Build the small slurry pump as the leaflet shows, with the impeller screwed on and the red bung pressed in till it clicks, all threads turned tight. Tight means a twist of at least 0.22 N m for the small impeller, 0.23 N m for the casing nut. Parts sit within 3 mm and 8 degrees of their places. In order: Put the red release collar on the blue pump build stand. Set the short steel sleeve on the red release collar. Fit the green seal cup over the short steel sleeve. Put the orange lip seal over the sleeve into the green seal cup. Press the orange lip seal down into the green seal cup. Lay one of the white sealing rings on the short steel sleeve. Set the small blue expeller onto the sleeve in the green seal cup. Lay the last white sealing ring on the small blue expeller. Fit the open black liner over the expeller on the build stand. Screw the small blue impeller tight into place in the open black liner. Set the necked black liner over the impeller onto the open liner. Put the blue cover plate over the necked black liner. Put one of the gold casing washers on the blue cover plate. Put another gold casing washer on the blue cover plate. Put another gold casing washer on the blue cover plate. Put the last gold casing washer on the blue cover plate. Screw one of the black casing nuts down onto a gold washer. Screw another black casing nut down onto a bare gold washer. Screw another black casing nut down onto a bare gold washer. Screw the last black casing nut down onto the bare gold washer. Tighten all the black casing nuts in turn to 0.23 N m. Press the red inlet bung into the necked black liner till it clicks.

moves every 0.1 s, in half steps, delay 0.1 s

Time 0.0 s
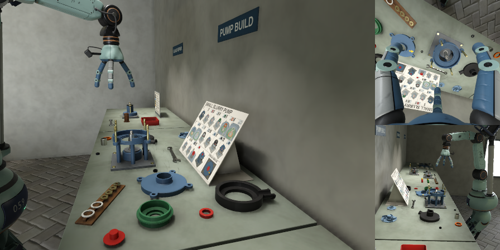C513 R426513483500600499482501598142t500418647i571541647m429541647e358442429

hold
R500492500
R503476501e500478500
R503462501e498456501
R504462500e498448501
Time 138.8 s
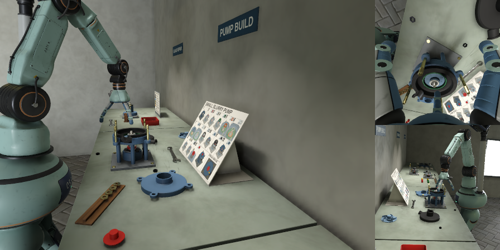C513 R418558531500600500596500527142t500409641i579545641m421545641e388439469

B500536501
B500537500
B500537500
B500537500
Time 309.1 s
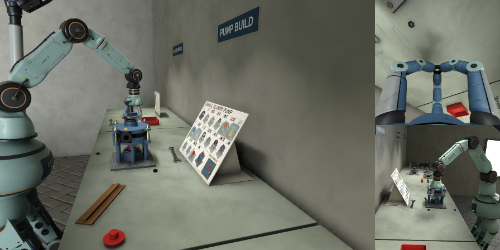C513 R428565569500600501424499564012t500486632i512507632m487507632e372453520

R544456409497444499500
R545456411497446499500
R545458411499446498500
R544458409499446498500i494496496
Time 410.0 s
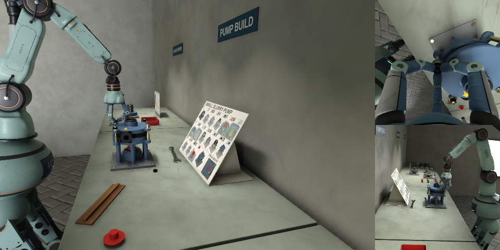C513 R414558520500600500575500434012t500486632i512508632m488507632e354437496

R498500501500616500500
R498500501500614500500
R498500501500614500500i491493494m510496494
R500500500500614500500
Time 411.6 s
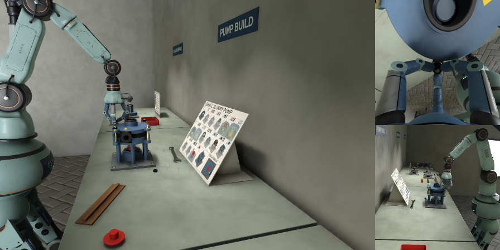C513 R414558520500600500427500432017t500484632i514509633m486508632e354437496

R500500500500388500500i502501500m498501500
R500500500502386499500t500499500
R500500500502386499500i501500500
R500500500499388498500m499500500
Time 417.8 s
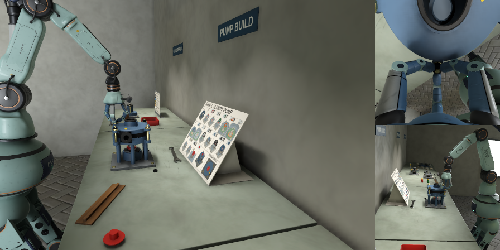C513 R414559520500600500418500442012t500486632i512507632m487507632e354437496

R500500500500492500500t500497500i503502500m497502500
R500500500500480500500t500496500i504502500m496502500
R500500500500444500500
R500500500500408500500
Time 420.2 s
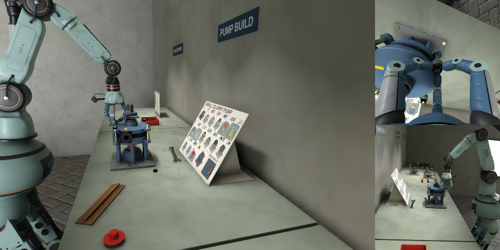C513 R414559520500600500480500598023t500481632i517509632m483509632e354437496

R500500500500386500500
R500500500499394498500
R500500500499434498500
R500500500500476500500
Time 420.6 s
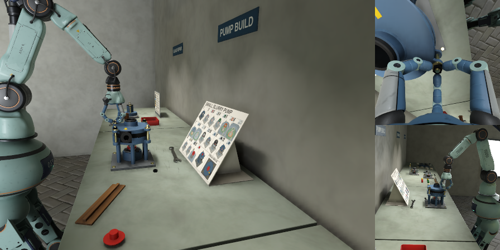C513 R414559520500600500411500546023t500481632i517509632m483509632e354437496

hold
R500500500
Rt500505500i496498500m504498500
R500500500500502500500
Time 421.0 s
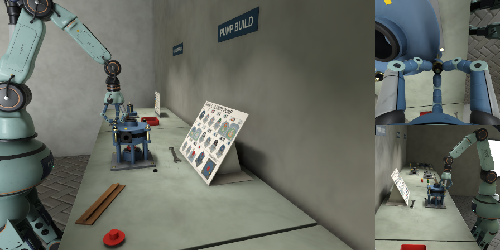C513 R414559520500600500409500542022t500481632i516509632m483509632e354437496

R500500500500504500500t500505500i496498500m504498500
R500500500500508500500t500501500i496497500m504498500
R500500500500520500500t500499500i500500499m504498500
R500500500500556500500t500502498i496498497m503498498
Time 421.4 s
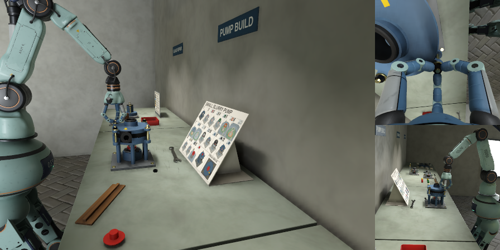C513 R414559520500600500413500549015t500484633i514507633m487507633e354437496

R500500500500592500500t500506496i492496494m507496494
R500500500500608500500t500508495i489495493m508495493
R500500500501614502500i489495493m509494493
R500500500501616502500
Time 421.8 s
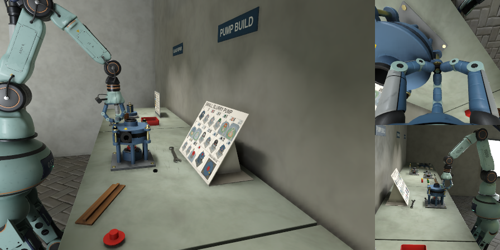C513 R414559520500600500471500596012t500485632i512507632m488506632e354437496

R500500500500616500500
R500500500500614500500i491494494
R500500500500614500500
R500500500500614500500
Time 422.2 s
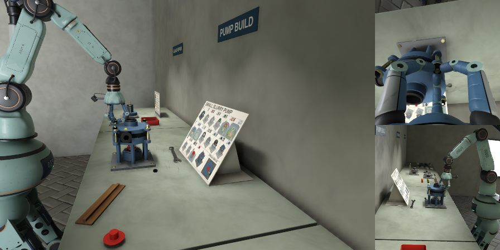C513 R414559520500600500545500589012t500486632i512507632m487506632e354437496

R500500500501612502500
R500500500503612501500
R498500501500612500500
R498500501500614500500
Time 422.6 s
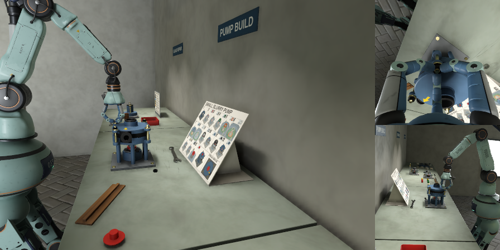C513 R414559520500600500599500514012t500486632i512507632m487506632e354437496

R498500501500614500500
R498500501500614500500
R498500501501614502500
R498500501501614502500
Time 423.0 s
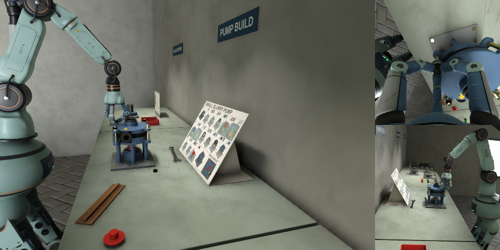C513 R414559520500600500575500434012t500486632i512507632m487506632e354437496

R498500501500614500500
R498500501500616500500i492493493m510495492
R498500501500614500500
R498500501500614500500
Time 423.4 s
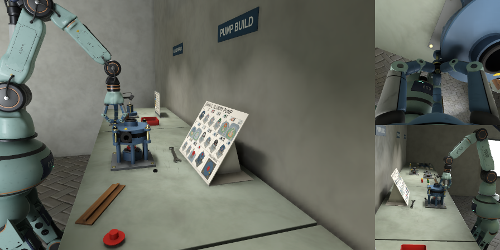C513 R414559520500600500499500400012t500486632i512507632m488506632e354437496

R501500502500614500500
R501498502500612500500
R501498502500606500500
R500500500500566500500
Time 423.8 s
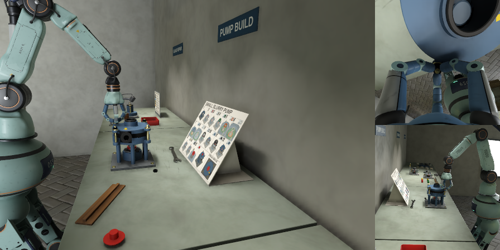C513 R414559520500600500425500434012t500486632i512507632m488506632e354437496

R500498500500524500500
Rt500505497i493494495m508496494
Rt500504498i495495496m507497496
Rt500503499i496496497m505498497
R501500502500498500500t500501499i498499499m502499499
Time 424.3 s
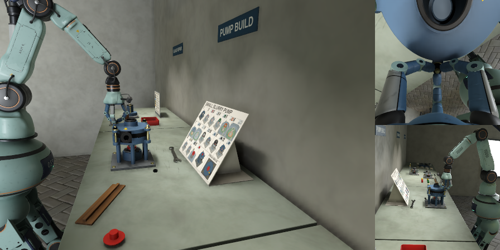C513 R414559520500600500418500442012t500485632i512507632m488506632e354437496

R501500502500496500500t500499500i501501500m499500500
R500500500500490500500t500497500i502502500m497501500
R500500500500480500500t500496500i503501500m497502500
R500500500500446500500
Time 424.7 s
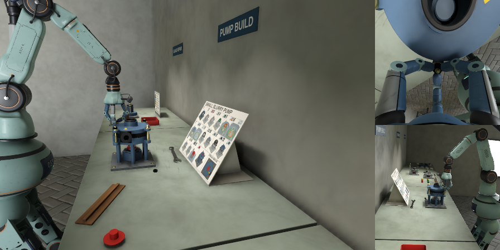C513 R414559520500600500423500436018t500483632i514509632m485507632e354437496

R500500500500408500500i502501500
R500500500500390500500m499501500
R500500500500388500500i501501500m499501500
R500500500499386498500
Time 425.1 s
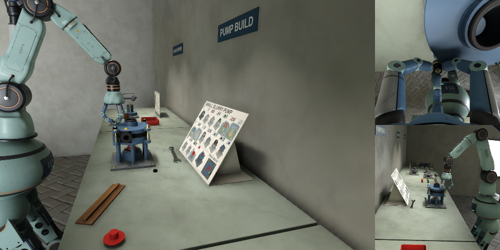C513 R414559520500600500490500401022t500481632i516509633m484509632e354437496

R500500500499386498500
R500500500500388500500
R500500500500388500500
R500500500500386500500
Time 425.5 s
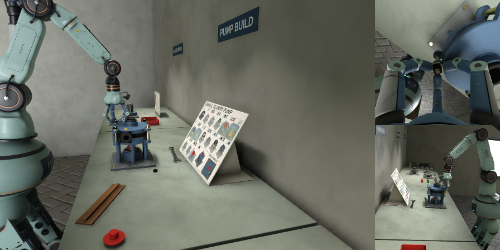C513 R414559520500600500569500427022t500481632i517510633m483509632e354437496

R500500500500386500500
R500500500500386500500
R500500500500386500500
R500500500499386498500
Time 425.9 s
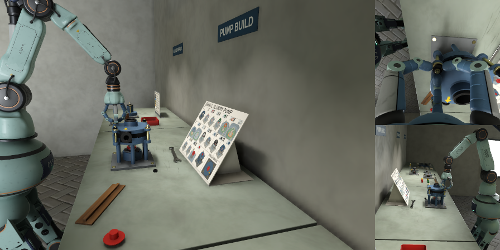C513 R414559520500600500600500504022t500481632i517510633m483509632e354437496

R500500500499386498500
R500500500500386500500
R500500500500386500500
R500500500500386500500
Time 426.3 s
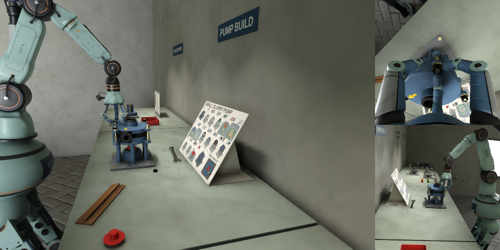C513 R414559520500600500561500579022t500481632i517510633m483509632e354437496

R500500500499386498500
R500500500499388498500
R500500500499388498500
R500500500500386500500
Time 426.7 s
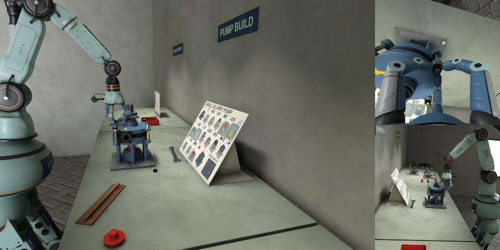C513 R414559520500600500480500598022t500481632i517510633m483509632e354437496

R500500500498386501500
R500500500499386498500
R500500500499394498500
R499500498500436500500
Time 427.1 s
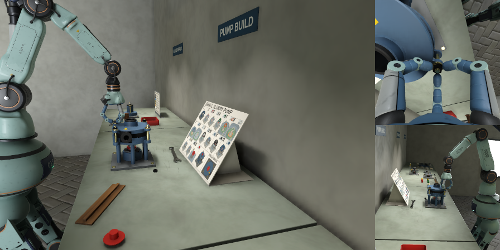C513 R414559520500600500414500551022t500481632i517510633m483509632e354437496

R500500500500478500500
R500500500500496500500
hold
hold
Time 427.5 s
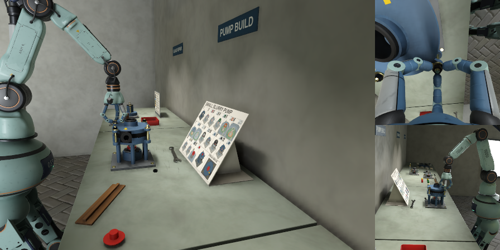C513 R414559520500600500409500541022t500481632i517510633m483509632e354437496

R500500500500502500500t500505500i496497500m504498500
R500500500500504500500
R500500500500510500500i496497500
R500500500500520500500t500499500i495498500m504498500
R500500500500556500500t500499500i499500499m501500500
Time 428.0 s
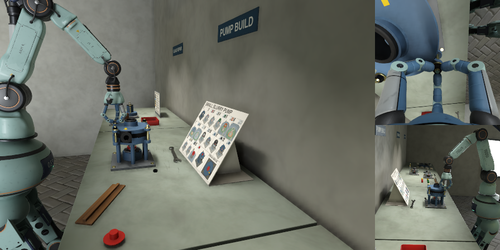C513 R414559520500600500411500545015t500485633i514508633m486508632e354437496

R500500500500592500500t500503498i495498496m504497497
R500500500500610500500t500507496i492496493m507495494
R500502500501616502500t500509495i489494492m510493492
R500500500501616502500t500507496i490495493
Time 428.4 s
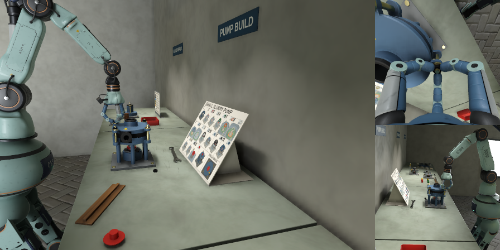C513 R414559520500600500461500592013t500485632i512507632m487507632e354437496

R500500500500614500500
R500500500500614500500i491494494
R500500500501614502500m510495493
R500500500501614502500i492494494
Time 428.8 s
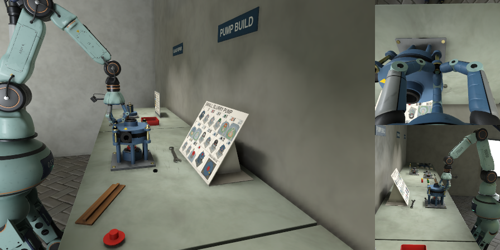C513 R414559520500600500545500589012t500486632i511507632m487507632e354437496

R500500500500614500500
R500500500500616500500
R500500500500614500500
R500500500501614502500
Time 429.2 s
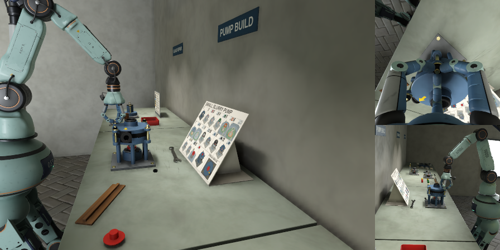C513 R414559520500600500597500524012t500486632i512507632m487507632e354437496

R500500500503616501500
R500500500500616500500
R498500501500614500500
R498500501500612500500
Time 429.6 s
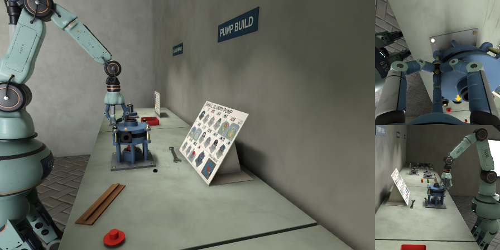C513 R414559520500600500581500442012t500486632i512507632m487507632e354437496

R498500501500608500500
R498500501500566500500
R498500501500524500500
hold
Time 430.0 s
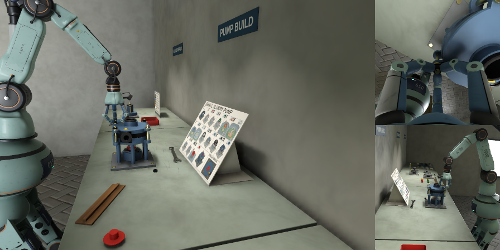C513 R414559520500600500532500405013t500486632i512507632m487507632e354437496

hold
Rt500509494i489491491m513493490
Rt500515489i480487482m521488481
R498500501500500500500t500520483i475484473m526485472
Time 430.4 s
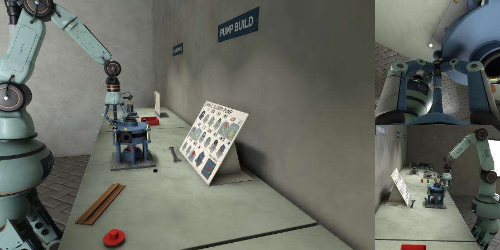C513 R414559520500600500531500405012t500486632i512507632m487507632e354437496

R498500501500510500500
R498498501500522500500i475483473m527485471
R498498501500528500500
R498498501500530500500
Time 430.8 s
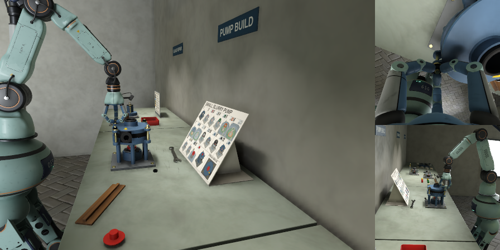C513 R414559520500600500518500402012t500486631i511508632m487506632e354437496

R498498501500530500500t500520483m527486471
R498498501500528500500
R498498501500528500500
R498498501500530500500
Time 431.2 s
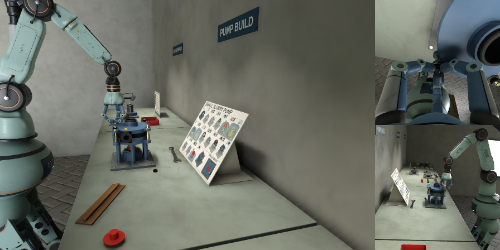C513 R414559520500600500495500400012t500487631i511508632m487507632e354437496

R498498501500530500500
R498498501500528500500
R498498501500528500500
R498498501502528499500
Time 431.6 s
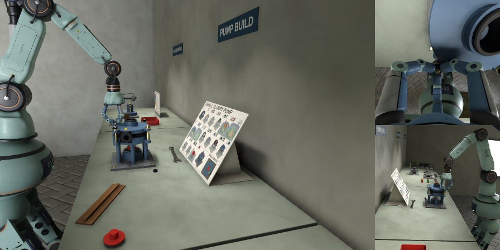C513 R414559520500600500474500403012t500487632i511508632m487507632e354437496

R498498501502522499500
R498500501500514500500
R498500501500512500500
R498500501500512500500i475482473m527486471
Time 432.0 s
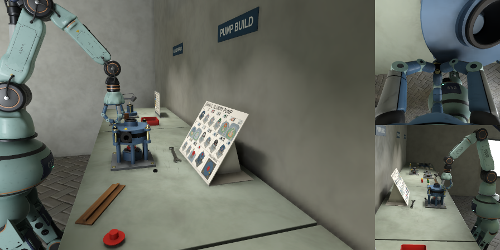C513 R414559520500600500462500408012t500486632i512507632m488507632e354437496

R498500501500510500500
R498500501501510502500
R500500500501510502500
R500500500500510500500
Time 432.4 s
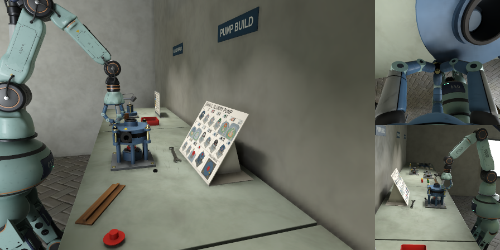C513 R414559520500600500456500410012t500486632i512507632m488507632e354437496

R500500500500512500500
R500500500500512500500
R500500500500512500500
R500500500500496500500
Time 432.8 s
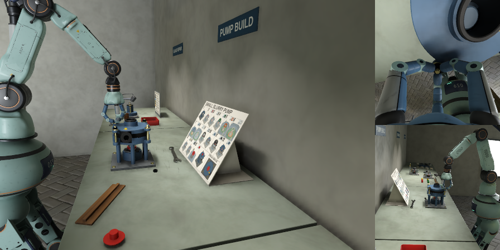C513 R414559520500600500449500414012t500486632i512507632m488507632e354437496

hold
hold
hold
hold
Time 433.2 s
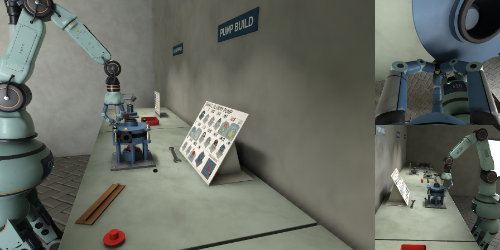C513 R414559520500600500453500412012t500486632i512507632m487507632e354437496

Rt500512491i485488486m518491485
Rt500501499i498498499m502499499
Rt500498500i501501500m499501500
Rt500496500i503502500m497502500
Rt500492500i507504500m493504500
Rt500492500i508504500m493505500
